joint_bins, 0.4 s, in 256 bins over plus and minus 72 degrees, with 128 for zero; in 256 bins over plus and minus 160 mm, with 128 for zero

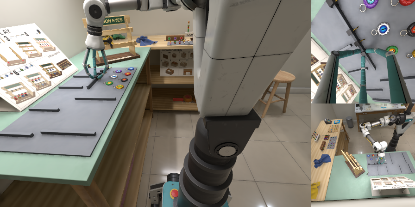R joints 66 83 -66 111 -103 73 89, 499 -391 852, 28 0 -96, -47 87 -14, 18, tips 0 -15 200, 14 8 200, -14 8 200. Torso joints 300. Base. Camera 118 256 1143, 10 -81 -58, -99 -9 -5

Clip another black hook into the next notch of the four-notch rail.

130 128 129 129 129 131 128 0 128 132 127 123 125 126 133 125 126 128 128 128 128
